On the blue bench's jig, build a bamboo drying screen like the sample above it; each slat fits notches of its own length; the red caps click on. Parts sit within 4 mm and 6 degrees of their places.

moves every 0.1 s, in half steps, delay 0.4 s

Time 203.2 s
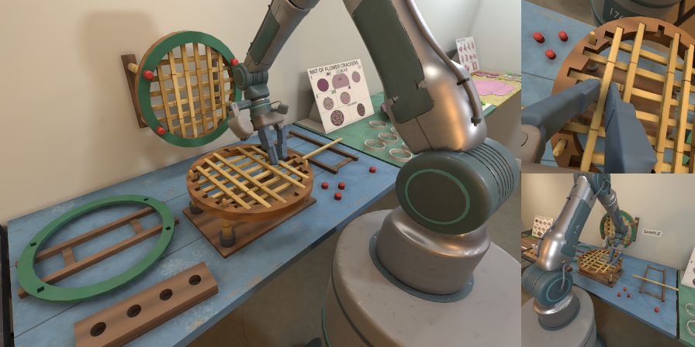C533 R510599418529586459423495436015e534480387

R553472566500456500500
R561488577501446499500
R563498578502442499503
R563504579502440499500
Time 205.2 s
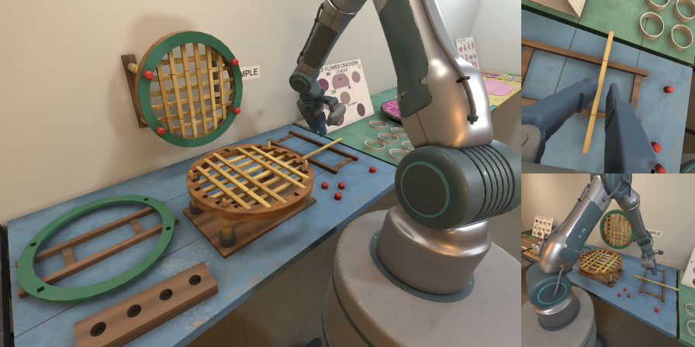C533 R557605484537587532566499425018e553482399

hold
hold
R497498497
hold
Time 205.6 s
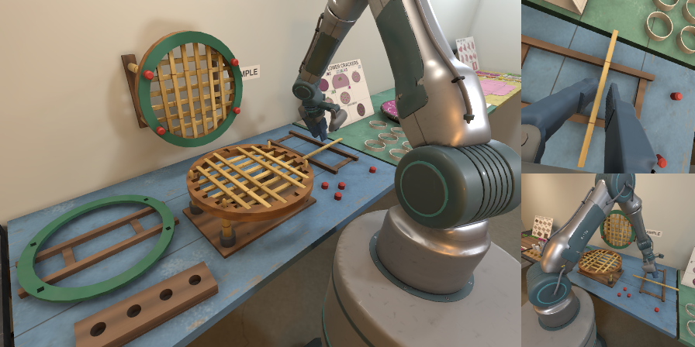C533 R558610485537587534568500426018e553484401

hold
R500496497
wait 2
R504510501
R509524505
R509540505
R506546503
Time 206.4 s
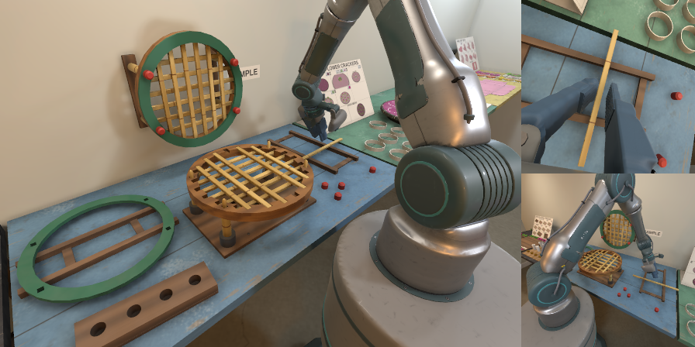C533 R557610485537587534568500426018e553484401

R501542501500498500500
R497532500
R497524500
R497520500
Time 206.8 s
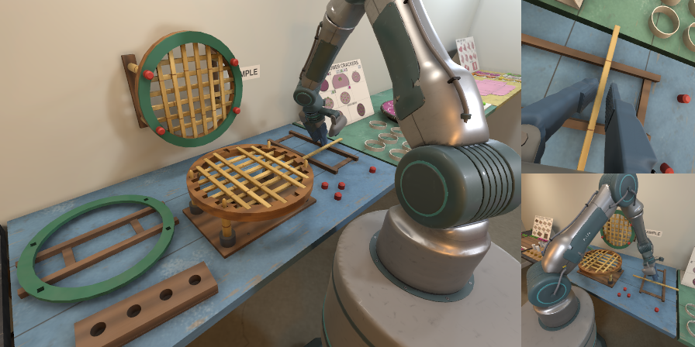C533 R559616487537587534568500426018e553487404

R497512500
hold
hold
R498496496500500500482
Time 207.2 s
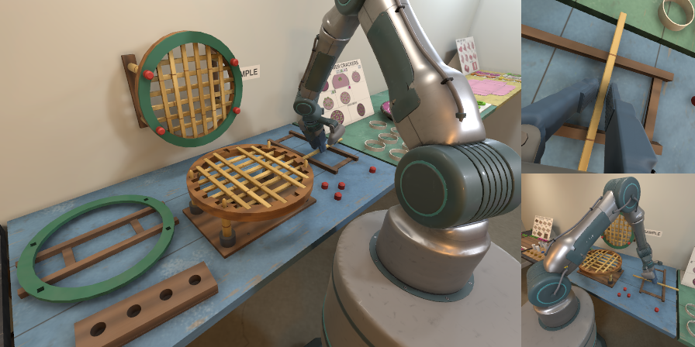C533 R559624487537587534568500427018e552492409

hold
R500498497
hold
hold
hold
